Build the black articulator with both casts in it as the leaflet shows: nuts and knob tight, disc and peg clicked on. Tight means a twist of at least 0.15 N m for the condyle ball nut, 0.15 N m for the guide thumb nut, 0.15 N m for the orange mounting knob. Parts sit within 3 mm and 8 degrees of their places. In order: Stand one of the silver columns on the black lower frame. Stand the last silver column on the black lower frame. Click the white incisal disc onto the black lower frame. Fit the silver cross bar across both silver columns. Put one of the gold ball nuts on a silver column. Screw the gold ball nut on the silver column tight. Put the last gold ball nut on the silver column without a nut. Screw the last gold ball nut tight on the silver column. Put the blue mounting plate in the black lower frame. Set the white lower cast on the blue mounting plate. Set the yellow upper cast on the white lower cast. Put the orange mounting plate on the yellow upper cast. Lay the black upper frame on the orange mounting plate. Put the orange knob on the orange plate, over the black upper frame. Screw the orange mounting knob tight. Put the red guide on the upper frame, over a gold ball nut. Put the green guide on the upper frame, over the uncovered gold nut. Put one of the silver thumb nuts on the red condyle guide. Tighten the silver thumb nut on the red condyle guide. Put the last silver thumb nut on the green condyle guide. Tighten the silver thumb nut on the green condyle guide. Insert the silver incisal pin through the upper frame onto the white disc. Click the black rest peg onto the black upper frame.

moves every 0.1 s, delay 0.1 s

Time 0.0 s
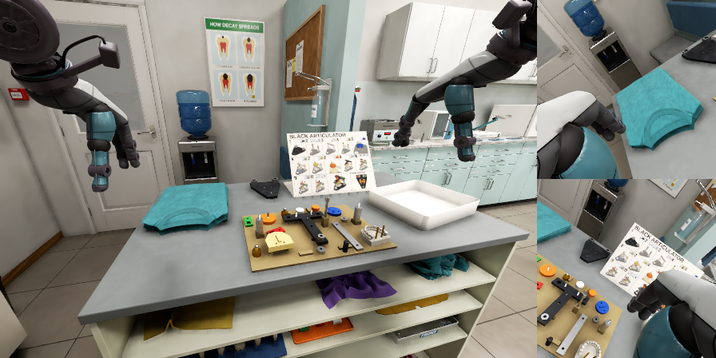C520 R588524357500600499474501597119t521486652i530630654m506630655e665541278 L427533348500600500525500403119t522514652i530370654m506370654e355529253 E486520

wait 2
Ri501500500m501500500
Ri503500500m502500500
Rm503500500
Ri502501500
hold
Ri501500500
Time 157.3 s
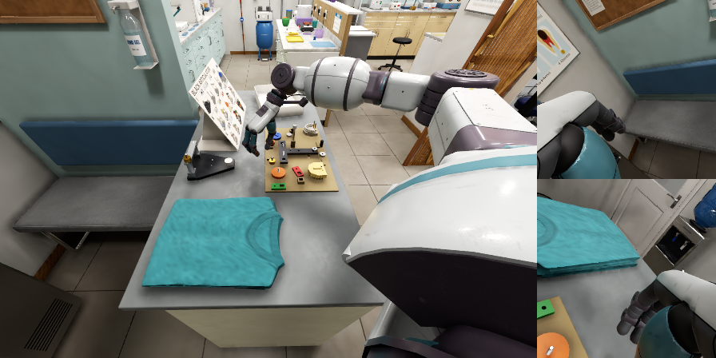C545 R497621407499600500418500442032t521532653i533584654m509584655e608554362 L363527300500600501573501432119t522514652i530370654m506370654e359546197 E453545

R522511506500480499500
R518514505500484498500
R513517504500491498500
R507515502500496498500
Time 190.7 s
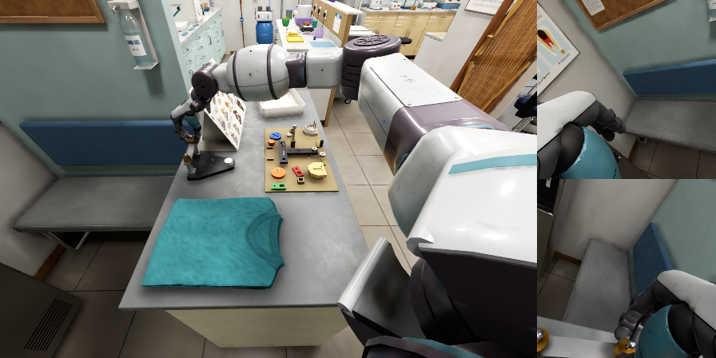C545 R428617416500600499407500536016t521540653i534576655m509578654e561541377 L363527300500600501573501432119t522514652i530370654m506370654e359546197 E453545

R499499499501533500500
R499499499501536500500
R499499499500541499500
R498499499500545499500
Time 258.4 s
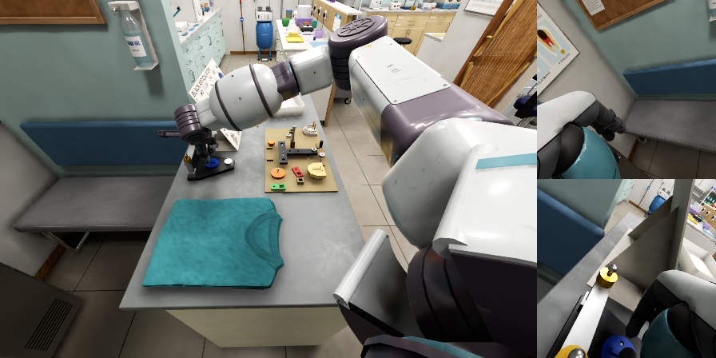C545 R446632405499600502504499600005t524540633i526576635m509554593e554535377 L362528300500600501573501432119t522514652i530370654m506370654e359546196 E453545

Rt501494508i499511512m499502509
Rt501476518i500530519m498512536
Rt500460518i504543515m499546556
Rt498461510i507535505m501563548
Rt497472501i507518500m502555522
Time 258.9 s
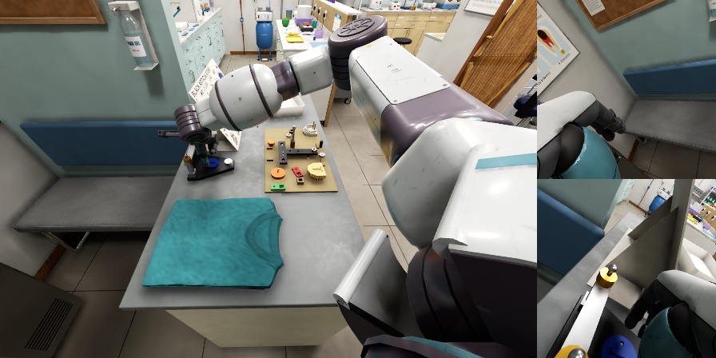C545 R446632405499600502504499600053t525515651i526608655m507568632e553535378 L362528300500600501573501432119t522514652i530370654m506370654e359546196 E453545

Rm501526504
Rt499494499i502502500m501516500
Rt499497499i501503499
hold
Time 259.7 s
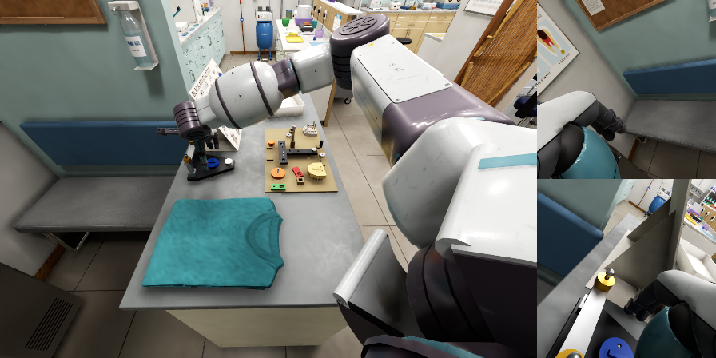C546 R446628405499600502504498600109t521493653i533623656m509623654e555534377 L362528300500600501573500432119t522514652i530370654m506370654e359546196 E453545

R509445502t500505500i500493499
R516446504500499499500t500505500i500497500m500495500e526483496
R528454507500498499500i500496500m500495500e536486494
R540465510t500504500i501500500m500499500e547492492
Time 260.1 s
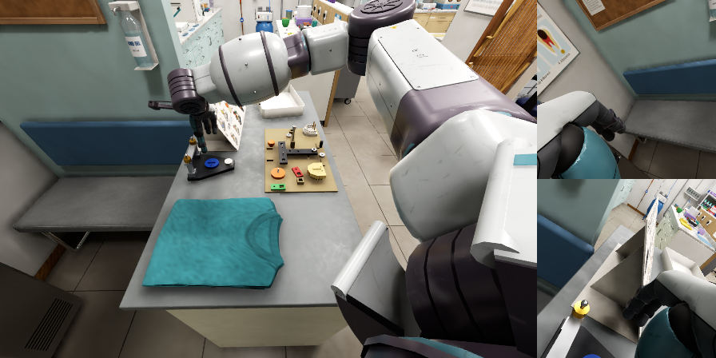C545 R449607406499600502503498600090t521503653i533613655m509614654e562525376 L362527300500600501573501432119t522514652i530370654m506370654e359546197 E453545

R550477513499498500500t500507500i500498500m500498500e555500489
R556496513t500499500e556510488
R557507515499498500500t500498500i500498500e556516486
R555514515500498499500e553518484
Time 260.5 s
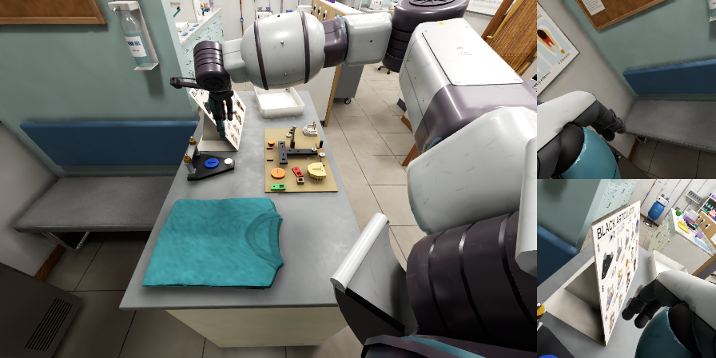C545 R467597410499600502500498600082t521509653i534612655m509611654e583525372 L362528300500600501573501432119t522514652i530370654m506370654e359546196 E453545

R554516516
R553517517500498500500
R553518519
R553518521500498500500
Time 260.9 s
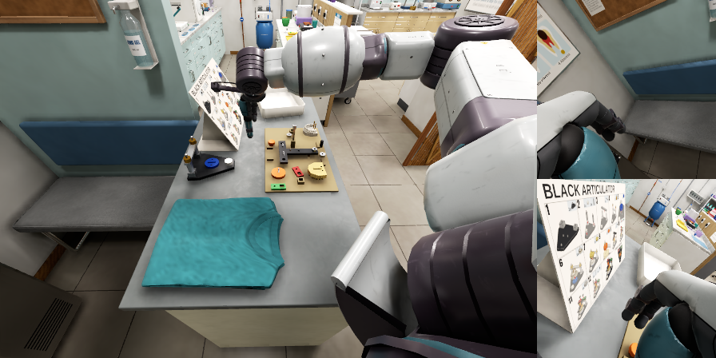C546 R489603417499600502497498600084t521506653i534610655m509611654e604533365 L363527300500600501573501432119t522514652i530370654m506370654e359546196 E453545

R551517524
R550519527499498500500
R548518530
R546518532500498500500
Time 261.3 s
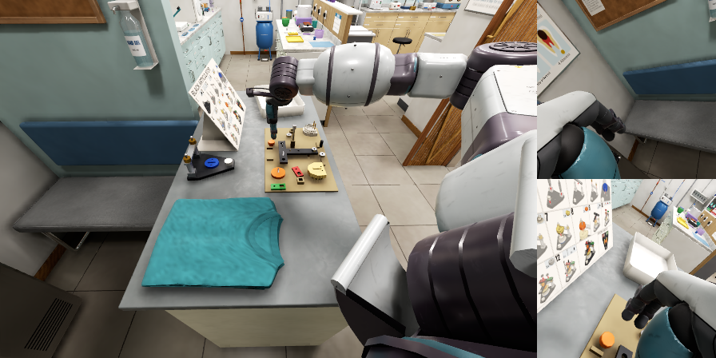C545 R510610426499600501495499600084t521506653i534610655m509610654e619541356 L363527300500600501573501432119t522514652i530370654m506370654e359546196 E453545

R544517534
R543517536501498500500
R542518538
R541517539500498500500
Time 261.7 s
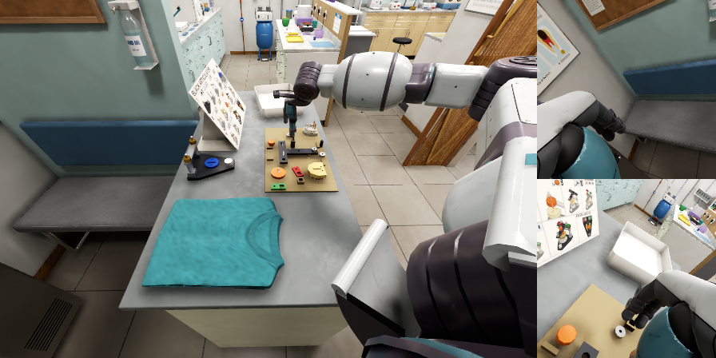C545 R528617440499600500492500600084t521506653i534610655m509610654e627544350 L363527300500600501573501432119t522514652i530370654m506370654e359546196 E453545

R540517539
R539516539501498500500
R536516536
R532514532501499499500
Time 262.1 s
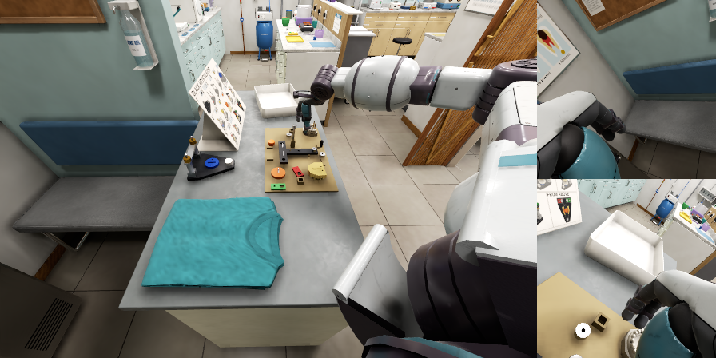C545 R544624456499600500489500599084t521506653i534610655m509610654e628545349 L363527300500600501573501432119t522514652i530370654m506370654e359546196 E453545

R524512525
R517511517500499500500
R510508510
hold
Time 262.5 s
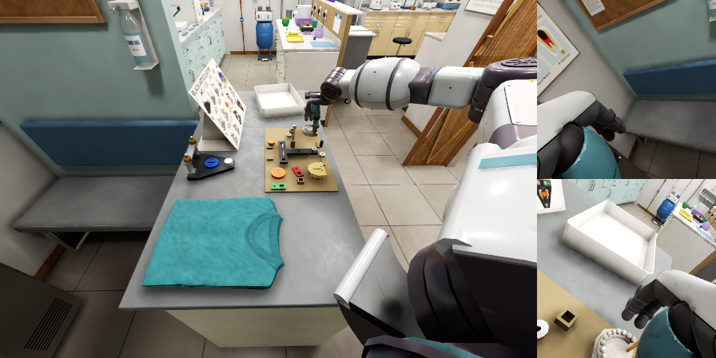C546 R555629466500600500488500599084t521506653i534610655m509610654e626545351 L363527300500600501573501432119t522514652i530370654m506370654e359546196 E453545

hold
hold
R499509501
R499518501
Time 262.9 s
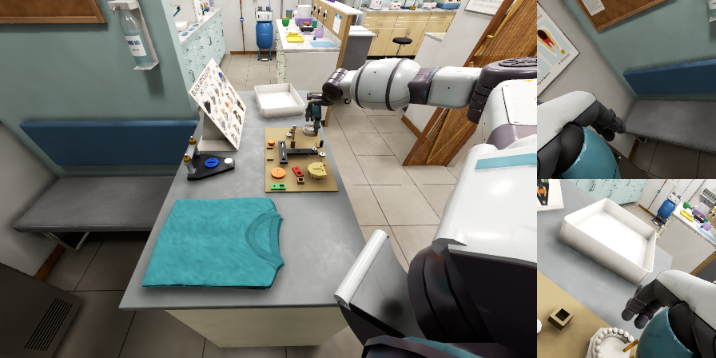C545 R556630467500600500487500599084t521506653i534610655m509610654e626545351 L363527300500600501573501432119t522514652i530370654m506370654e359546196 E453545

R499520501500501499500
R500514501
R500507500
hold
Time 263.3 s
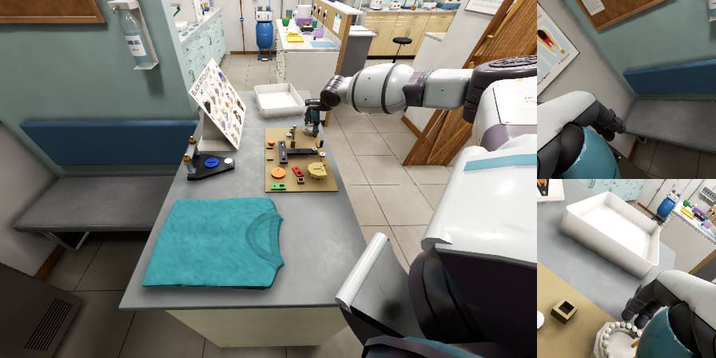C546 R556637468500600500488500599084t521506653i534610655m509610654e624545353 L363527300500600501573501432119t522514652i530370654m506370654e359546196 E453545

hold
hold
hold
hold
hold
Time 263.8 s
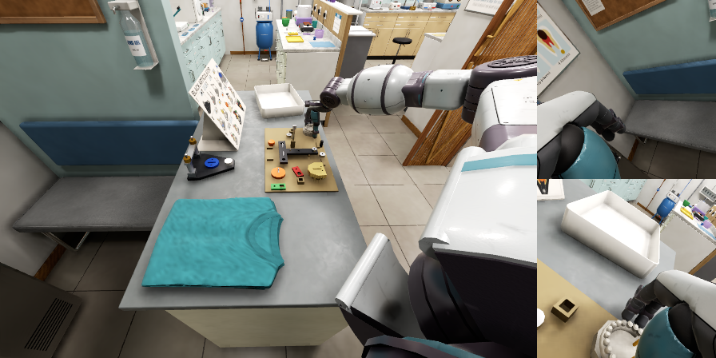C545 R556637468500600500488500599084t521506653i534610655m509610654e623545353 L363527300500600501573501432119t522514652i530370654m506370654e359546196 E453545

R500501500
hold
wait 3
R500501500
hold
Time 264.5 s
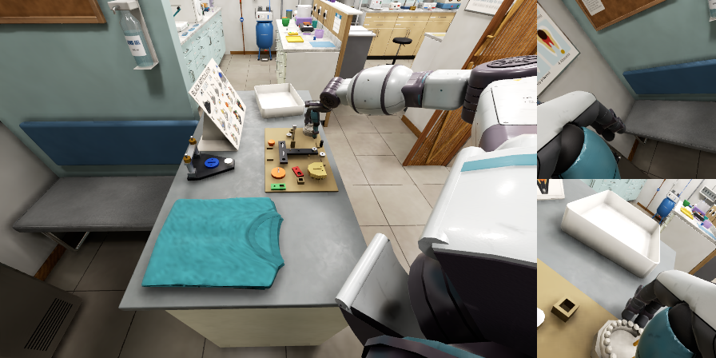C545 R556638468500600500488500599084t521506653i534610655m509610654e623545353 L363527300500600501573501432119t522514652i530370654m506370654e359546196 E453545

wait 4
R500500500500500501500
hold
hold
R501501500
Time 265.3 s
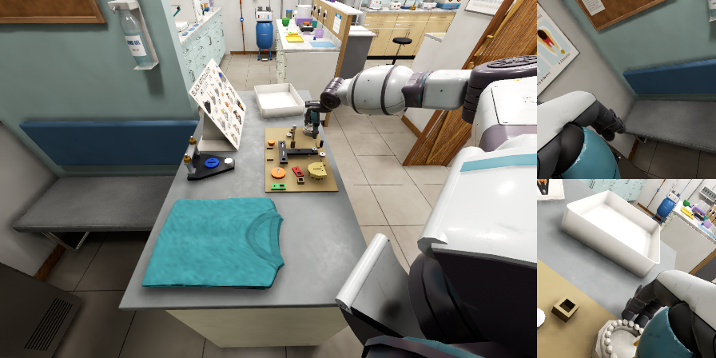C545 R556638468500600500488500599084t521506653i534610655m509610654e623545353 L363527300500600501573501432119t522514652i530370654m506370654e359546196 E453545

R501502500
hold
hold
hold
hold
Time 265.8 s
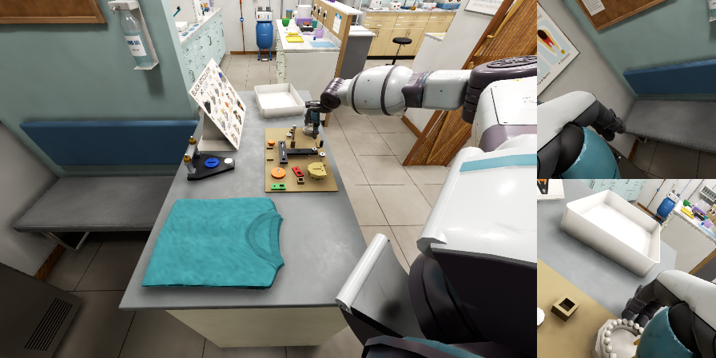C545 R556638468500600500488500599084t521506653i534610655m509610654e623545353 L363527300500600501573501432119t522514652i530370654m506370654e359546196 E453545

R500500500
R500500500501500499500t500502500i500499500m500498500
Rt500505500i500496500m500495500
Ri500496500m500495500
Rt500505500i500496500m500495500
Rt500505500i500496500m500495500
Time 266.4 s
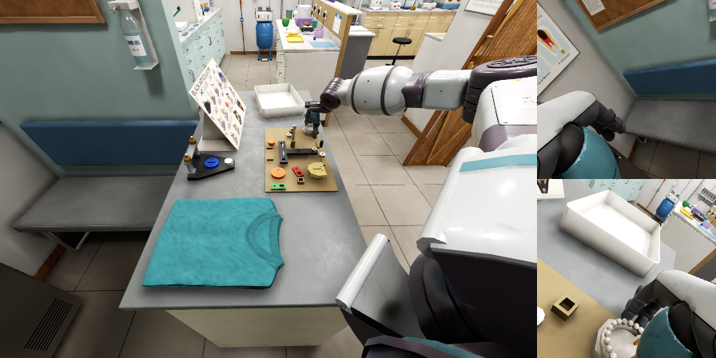C545 R556638468500600500488500599078t521509653i534607655m509606654e623545353 L363527300500600501573501432119t522514652i530370654m506370654e359546197 E453545

Rt500505500i500496500m500495500
Rt500505500i500495500m500501500
Rt500505500i500495500m500502500
Rt500504500i500499500m500497500
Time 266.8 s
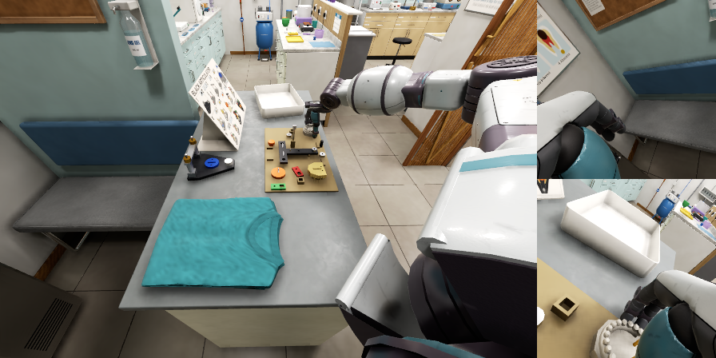C545 R556638468500600500488500599072t521511653i534603655m509603655e623545353 L363527300500600501573501432119t522514652i530370654m506370654e359546197 E453545

Rt501512500i499495500m500492499
Rt501521498i499491499m500489498
Rt501523498i499490499m500490498
Rt501524498i499489499m500489498
hold
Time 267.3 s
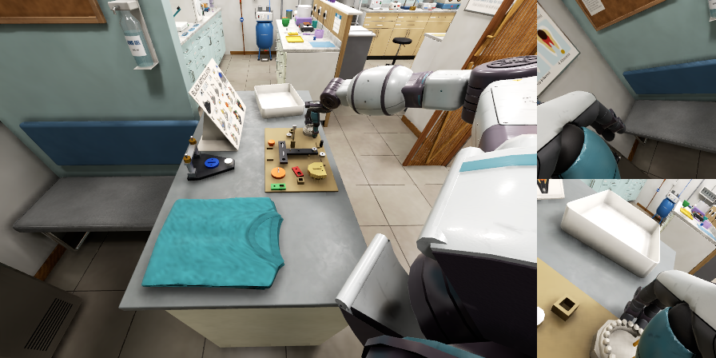C545 R556638468500600500488500599068t521513653i534601655m509601654e623545353 L363527300500600501573501432119t522514652i530370654m506370654e359546197 E453545

hold
R499491499
R499482498500501500500
R498483497500508501500
R499491496500515500500
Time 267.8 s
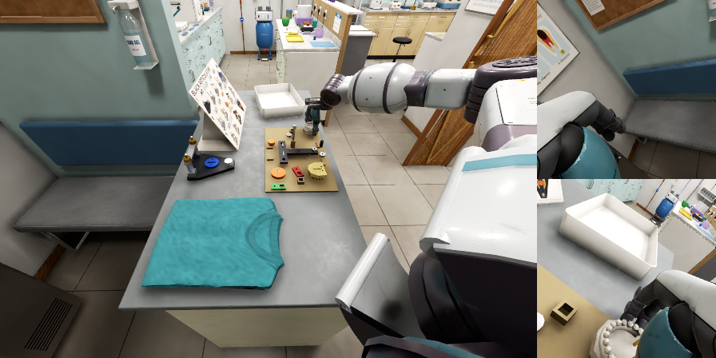C546 R556634467500600500490500599068t521513653i534602655m509601654e624545352 L363527300500600501573500432119t522514652i530370654m506370654e359546196 E453545

R498497497500519500500
R498498498500520500500
R499500498500520500500
R498501497500520499500
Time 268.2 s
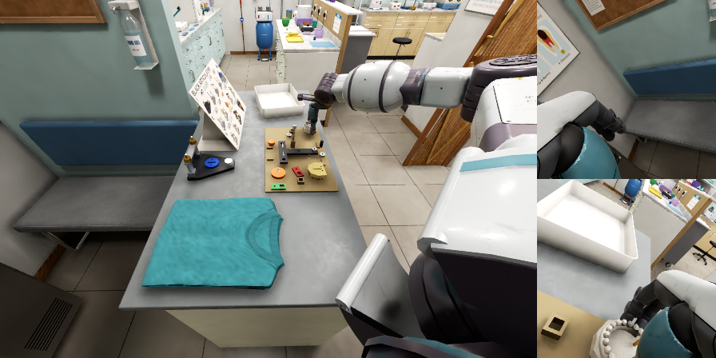C545 R556632466499600500516500599068t521513653i533602655m509601654e623545353 L363527300500600501573501432119t522514652i530370654m506370654e359546196 E453545

R498501496499520499500
R498500496499520500500
R498500497500520500500
R498501498500519499500
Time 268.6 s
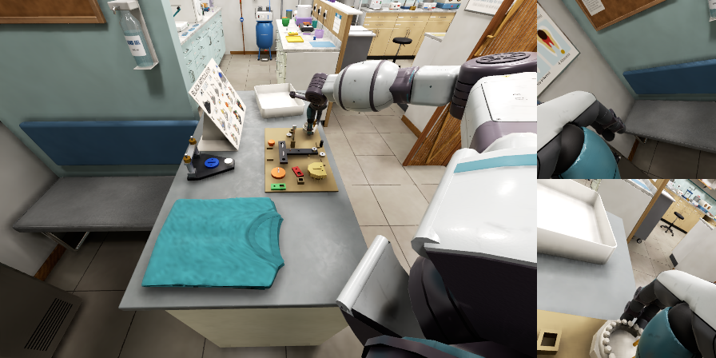C545 R555633465499600500543501590068t521513653i533602655m509601654e619544356 L363527300500600501573501432119t522514652i530370654m506370654e359546196 E453545

R499502498499519499500e482496512
R498502497499520500500
R498500498500520500500
R498501497499520499500
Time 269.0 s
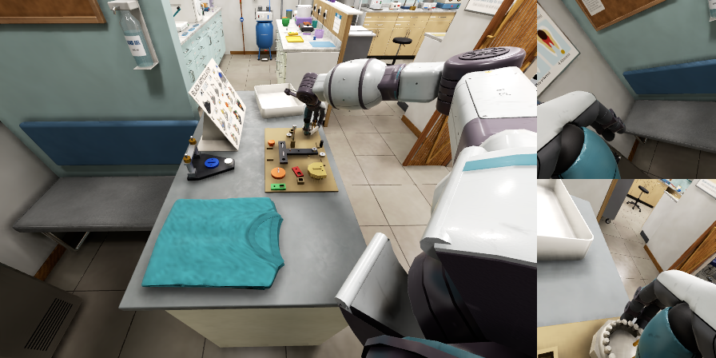C546 R554634464499600500566501575068t521513653i533602655m509601654e612544360 L363527300500600501573501432119t522514652i530370654m506370654e359546196 E453545

R499501497499520499500
R498502497499520500500
R499502497500519500500
R499501498500519500500e480497510
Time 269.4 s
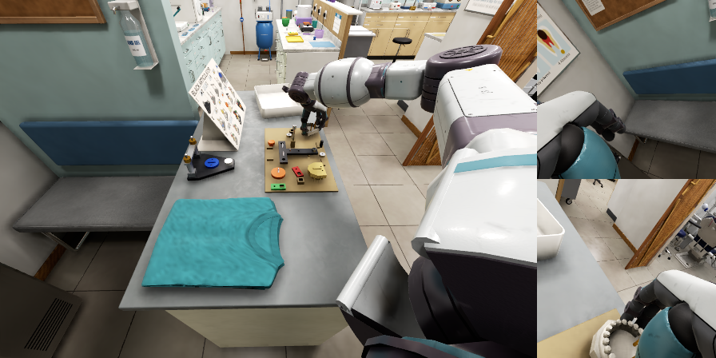C545 R554634462499600499584501554068t521513653i533602655m509601654e605544364 L363527300500600501573501432119t522514652i530370654m506370654e359546196 E453545

R499501497499520500500
R498501498499519500500
R498504498499516500500
R499506499500511499500
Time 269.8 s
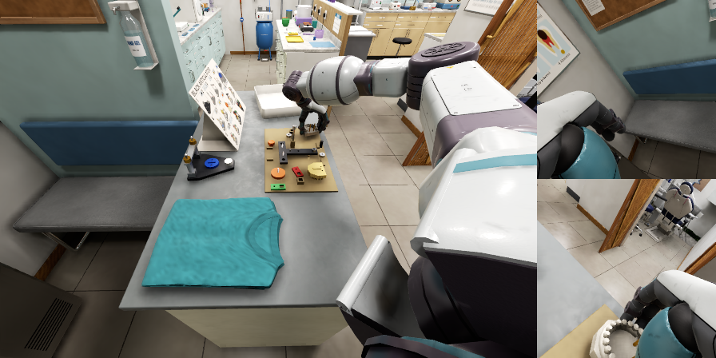C545 R554635462498600500596502529068t521513653i533602655m509601654e598543368 L362528300500600501573501432119t522514652i530370654m506370654e359546196 E453545

R500504499500506499500
hold
hold
hold
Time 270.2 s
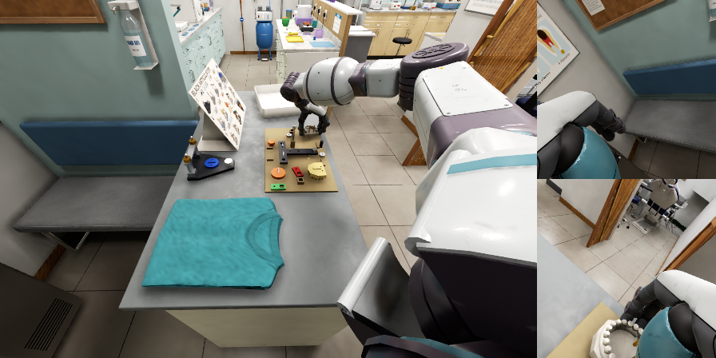C546 R553637461499600500598501522068t521513653i533602655m509601654e594544369 L362528300500600501573501432119t522514652i530370654m506370654e359546196 E453545

R500500500
hold
R500502500
R500502500
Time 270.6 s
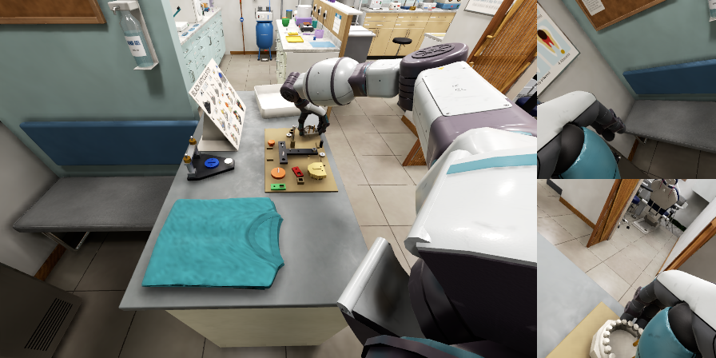C546 R554637461499600499598501522068t521513653i533602655m509601654e594544369 L362528300500600501573501432119t522514652i530370654m506370654e359546196 E453545

R500502500t502523497i500489499m499489498
R500502500
hold
R500502500
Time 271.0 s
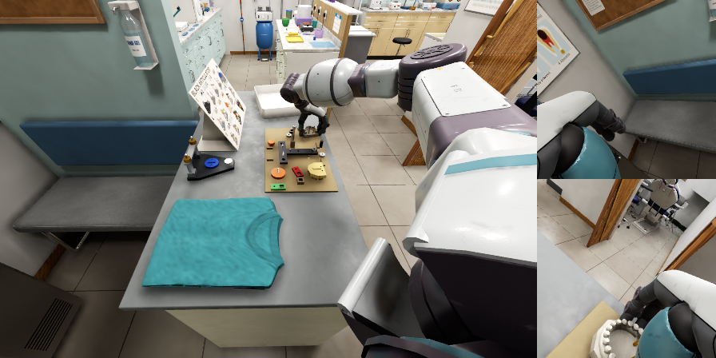C545 R554638461499600499598501522068t521513653i534602655m509601654e594545369 L362528300500600501573501432119t522514652i530370654m506370654e359546196 E453545

hold
R500499500
hold
hold
R500500500
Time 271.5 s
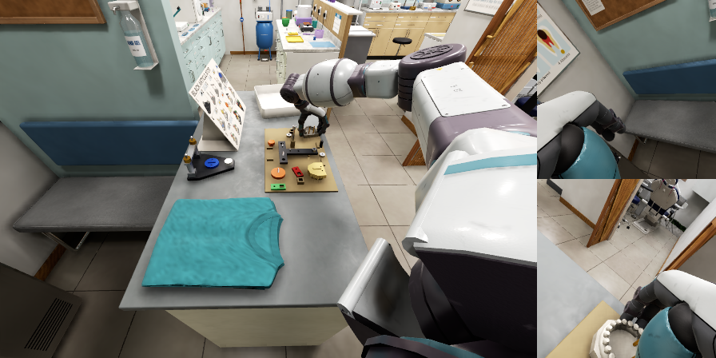C546 R554638461499600499598501522068t521513653i534602655m509601654e594545369 L362528300500600501573500432119t522514652i530370654m506370654e359546196 E453545

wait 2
Rt502521498i499490500m500490499
Rt501509500i500496500m500496500
Rt499500500i500500499m499500500
Rt500499500i500500499m500501500
Ri500501500
Rt500500499m500501500
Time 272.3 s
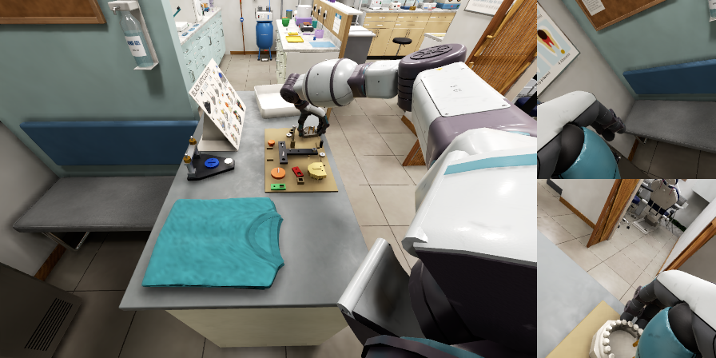C545 R554638461499600500598501522071t521511653i534603654m508602655e594545370 L362528300500600501573501432119t522514652i530370654m506370654e359546196 E453545

Rt500499500i500502501m500502500
Rt500495500i500505500m500507500
Rt500493500i500506500m500509500
Rt500496500m500506500
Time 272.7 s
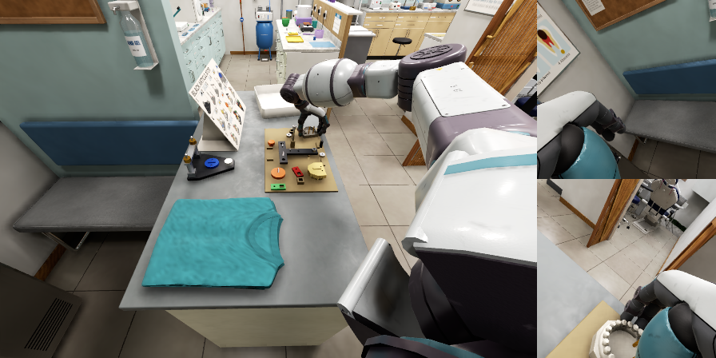C545 R554638461499600500598501522076t521509653i534606655m509604655e594545370 L362528300500600501573501432119t522514652i530370654m506370654e359546196 E453545

Rt500499500
hold
Rt500501500
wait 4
R500499500
hold
R500491500499499501500
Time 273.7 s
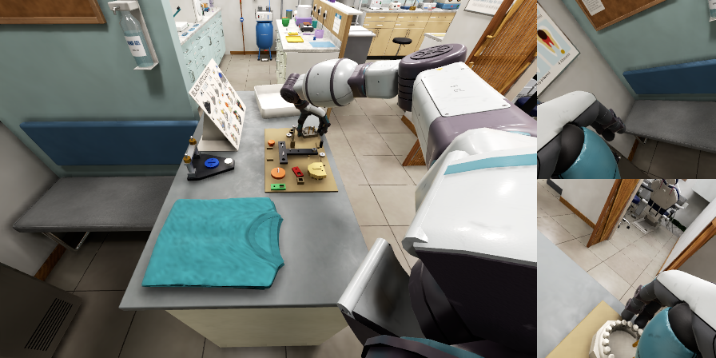C545 R554638461499600500598501522084t521505653i534610655m509610655e594545369 L362528300500600501573501432119t522514652i530370654m506370654e359546196 E453545

R500480500499497501500
R500478500500492500500
R500487499501486500500
R500496499500482500500
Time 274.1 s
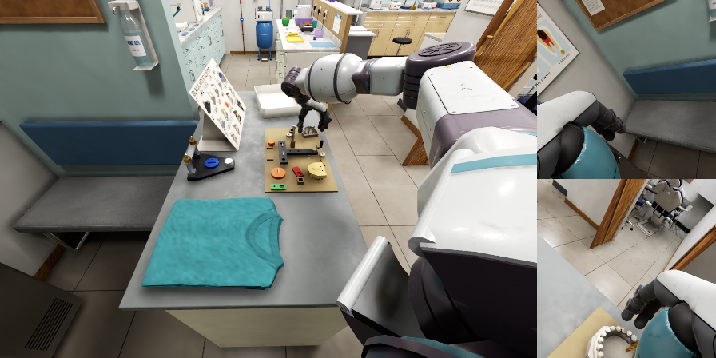C546 R554632461498600499596502527084t521505653i534610655m509610655e597543368 L362528300500600501573500432119t522514652i530370654m506370654e359546196 E453545

R501499500500480500500
R500499501500480500500
R500498500500480500500
R499497500500480501500
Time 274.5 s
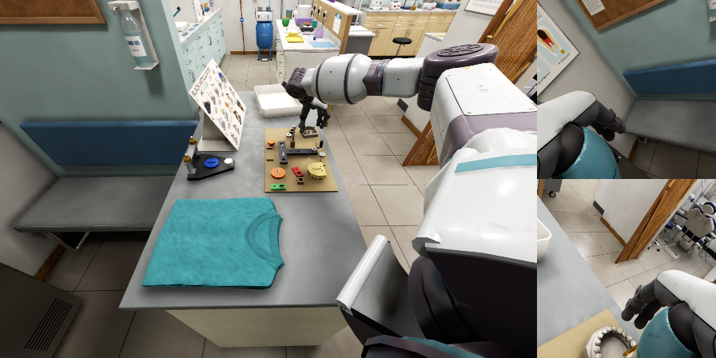C545 R554631461499600499586501551084t521505653i534610655m509610655e605543365 L362528300500600501573500432119t522514652i530370654m506370654e359546196 E453545

R500498500501480501500
R500499500501480501500
R501499500501480500500
R501498500500481500500
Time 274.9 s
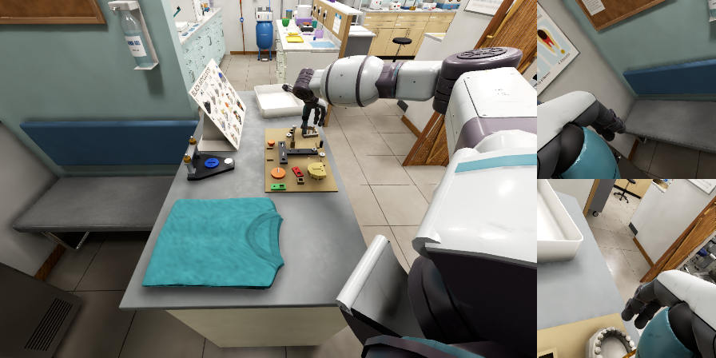C545 R553630461499600499568501573084t521505653i534610655m509610655e612544361 L362528300500600501573501432119t522514652i530370654m506370654e359546196 E453545

R500499499500481501500
R501498500500481501500
R501498500500480501500
R501498500500480501500
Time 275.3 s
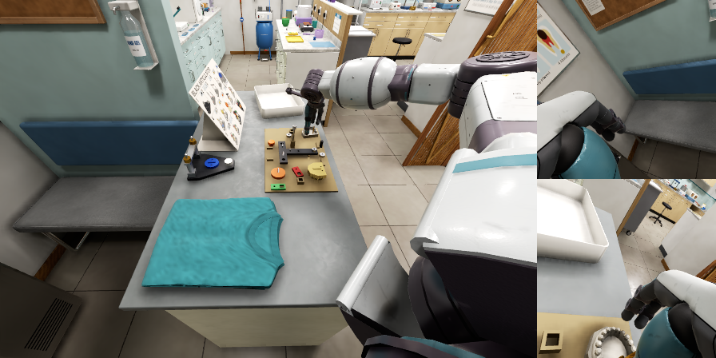C545 R553629461500600498546501589084t521505653i534610655m509610655e619544356 L362528300500600501573500432119t522514652i530370654m506370654e359546196 E453545

R500499500501480501500
R500499500501480501500
R500499499500480501500
R501499500500481501500
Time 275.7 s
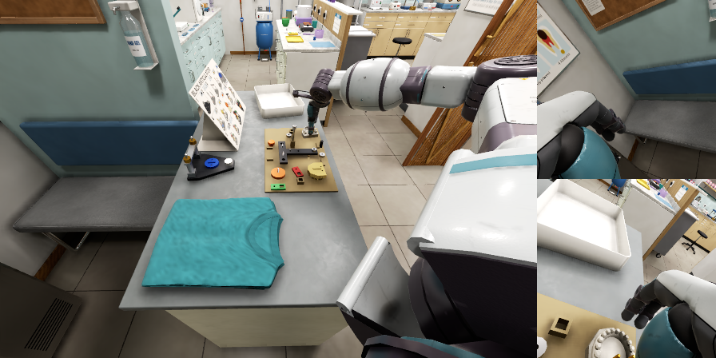C545 R553628461500600499519501598084t521505653i534610655m509610655e624545352 L362528300500600501573501432119t522514652i530370654m506370654e359546196 E453545

R500499500500481501500
R500499500500480501500
R501498500500480501500
R501498500500481501500
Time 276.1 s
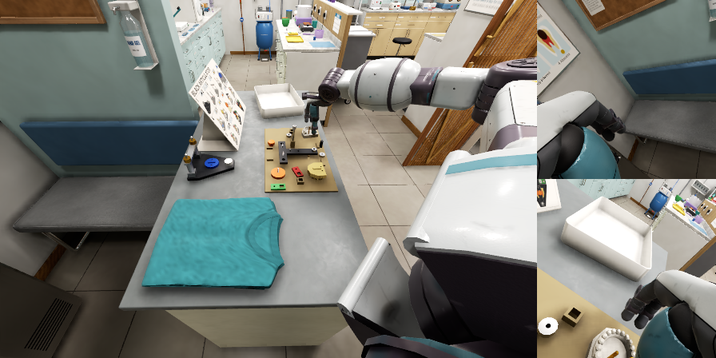C545 R553628461500600499491501600084t521505653i534610655m509610655e628545349 L362528300500600501573501432119t522514652i530370654m506370654e359546196 E453545

R500498500500481501500
R500499500500480500500
R501499500500480500500
R500499500500480501500
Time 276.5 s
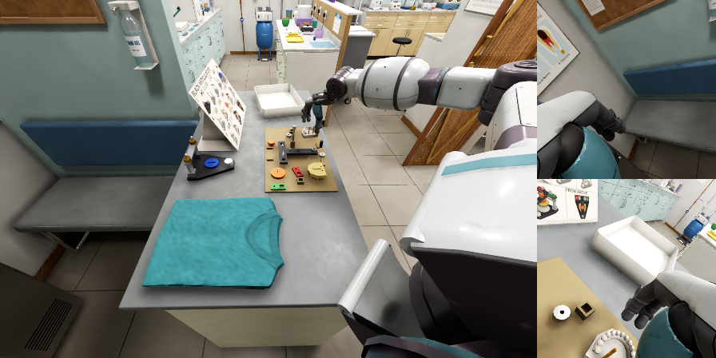C545 R553627461500600499464501593084t521505653i534610655m509610655e630545348 L362528300500600501573501432119t522514652i530370654m506370654e359546196 E453545

R501498500500481501500
R500498500500480501500
R500498500499480500500
R500499500499480500500
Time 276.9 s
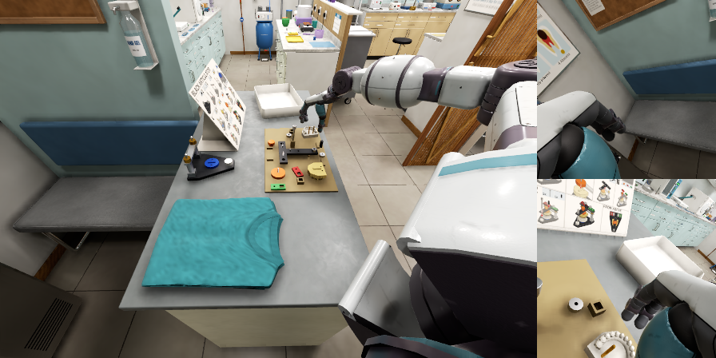C545 R553626461500600500439500580084t521505653i534610655m509610655e629544348 L362528300500600501573501432119t522514652i530370654m506370654e359546196 E453545

R499499500500480500500
R500499500500480500500
R500498500500480500500
R500498500499481500500
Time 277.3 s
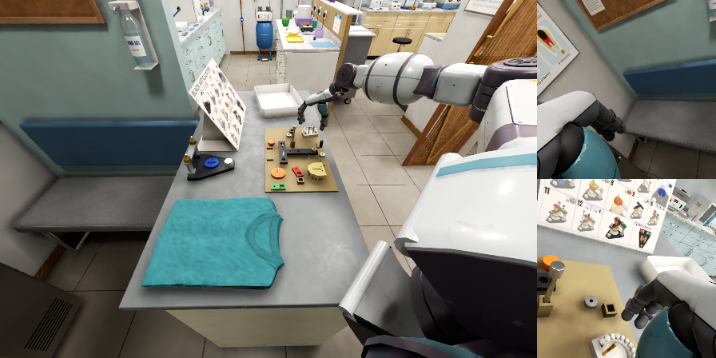C545 R553626461500600500420500559084t521505653i534610655m509610655e626545351 L362528300500600501573501432119t522514652i530370654m506370654e359546196 E453545

R500499500499481500500
R500499500500480500500e484497514
R500500500500480500500
R499499501500480500500
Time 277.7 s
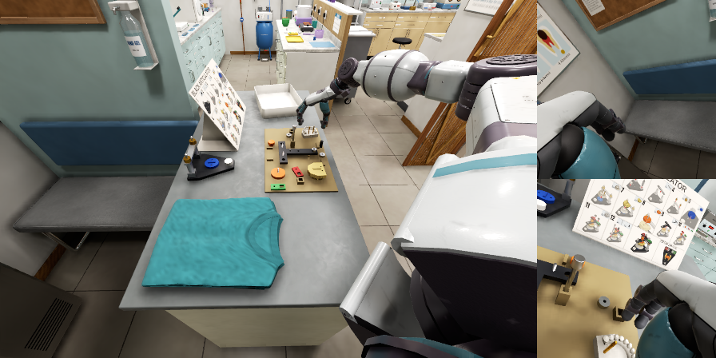C545 R553626461500600500406500535084t521505653i534610655m509610655e621545355 L362528300500600501573501432119t522514652i530370654m506370654e359546196 E453545

R500503499499480500500
R499502500499480500500
R500501500499481500500e475499515
R500502500500481499500
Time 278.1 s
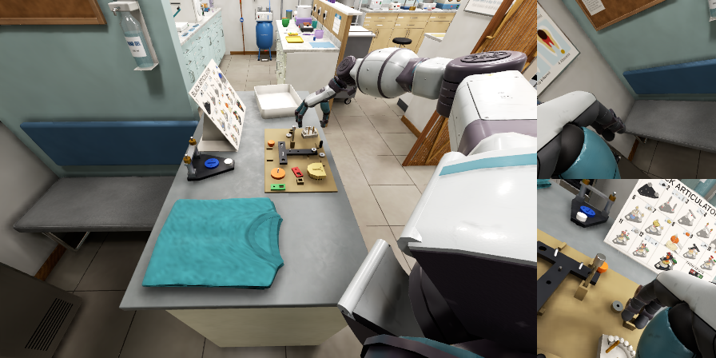C545 R553626461499600500400499507084t521505653i534610655m509610655e612545360 L362528300500600501573501432119t522514652i530370654m506370654e359547196 E453545

R500502501500481499500
R500507500499485499500
R499513500499491500500
R500513500
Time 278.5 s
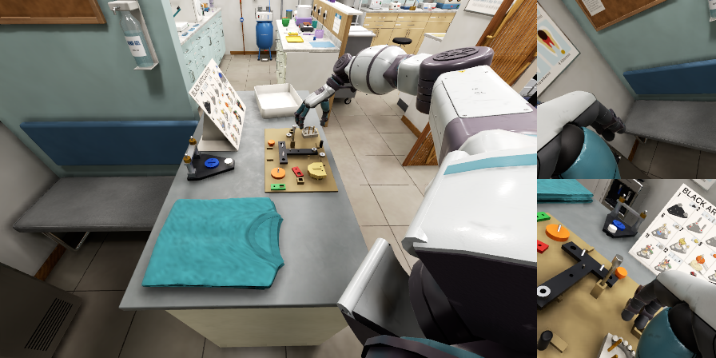C545 R553626461499600500402499482084t521506653i534610655m509610655e602545366 L362528300500600501573501432119t522514652i530370654m506370654e359546196 E453545

hold
R500500500500500499500
hold
R500500500
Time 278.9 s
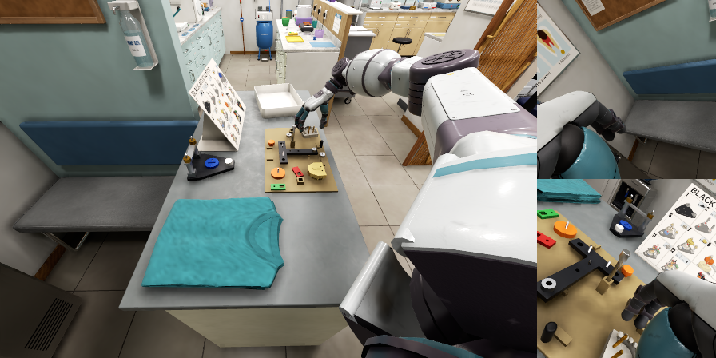C546 R553630461499600499402499479084t521506653i534610655m509610655e600547367 L362528300500600501573501432119t522514652i530370654m506370654e359546196 E453545

R500503500
R500512501500501500500
R501519501
R501520501
